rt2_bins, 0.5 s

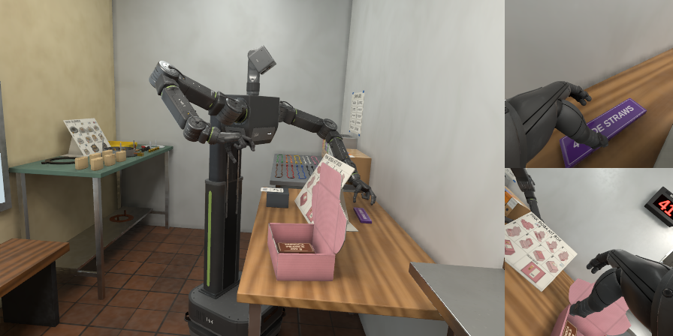R 286 -383 317, 41 40 -82, 58 58 57, 67, tips 13 -1 105, 20 79 105, 5 79 106, -9 34 55, -18 33 50. L 575 208 65, 17 -53 -83, -95 -30 0, 66, tips 13 0 105, 20 -78 105, 5 -79 105, -8 -34 56, -18 -33 50. Base. Camera 1028 -1399 503, -56 81 -19, 82 57 4

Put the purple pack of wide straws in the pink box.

0 128 128 128 128 128 128 44 128 128 128 128 128 128 128 128 128 128 128 128 128 128 128 128 128 102 128 128 128 47 128 128 128 128 128 128 128 128 128 128 128 128 128 128 128 128 128 128
